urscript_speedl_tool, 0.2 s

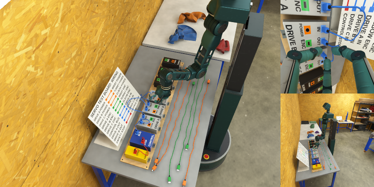R 24 1382 1056, -50 84 21, -56 -50 66, 26, tips 0 -22 152, 18 10 152, -18 11 152. Base. Camera 1556, -4 78 62, 100 5 0

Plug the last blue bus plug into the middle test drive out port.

speedl(in_tool([0.014, 0.033, -0.005, 0.33, -0.33, 0.95]), a=5)
rq_move(207)
set_thumb([0.000, 0.000, 0.000])
set_index([0.000, 0.000, 0.000])
set_middle([0.000, 0.000, 0.000])
set_base([0.000, 0.000, 0.00])
